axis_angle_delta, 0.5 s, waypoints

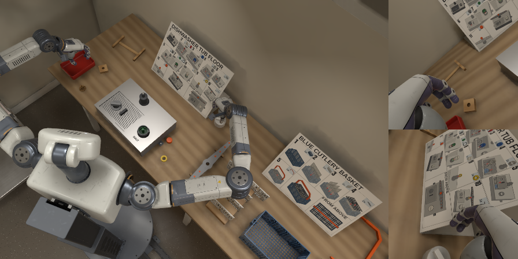R 608 -364 117, 0 0 -100, 80 60 0, 72, tips 15 3 124, 24 91 125, 6 90 125, -10 40 66, -21 39 60. L 577 329 218, 0 0 -100, -88 47 0, 46, tips 15 -16 124, 24 -78 125, 6 -77 125, -10 -40 66, -21 -39 59. Base. Camera -139 -394 1478, 41 7 -91, 34 -94 8

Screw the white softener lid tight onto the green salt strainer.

right position: 1.4 -2.0 -4.4; rotation: -0.30 -0.13 -0.95 1.5; gripper: 7.2; thumb: 0.0 0.0 0.0; index: 0.0 0.0 0.0; middle: 0.0 0.1 0.0; ring: 0.0 0.0 0.0; little: 0.0 0.0 0.0
left position: 0.0 0.0 0.0; gripper: 4.6; thumb: 0.0 0.0 0.0; index: 0.0 0.0 0.0; middle: 0.0 -0.1 0.0; ring: 0.0 0.0 0.0; little: 0.0 0.0 0.0
base: 0.0 0.0 0.0
